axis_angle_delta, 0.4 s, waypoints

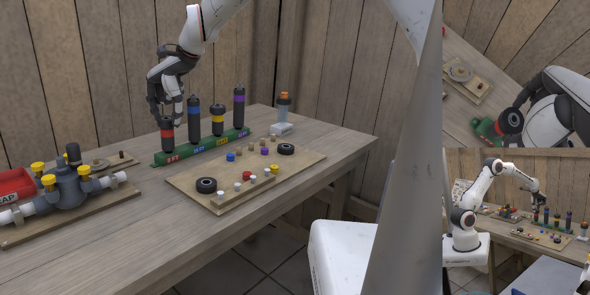R 571 553 921, 0 0 -100, 57 82 1, 35, tips 19 27 177, 24 103 178, 9 64 99, -14 59 89, -31 58 80. Base. Camera -270 280 1218, 90 12 -41, 13 -99 1

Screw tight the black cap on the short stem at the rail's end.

position: 0.1 0.0 -0.1; gripper: 1.5; thumb: -2.4 1.5 0.0; index: 2.3 -1.4 0.0; middle: 0.0 0.0 0.0; ring: 0.0 0.0 0.0; little: 0.1 0.0 0.0
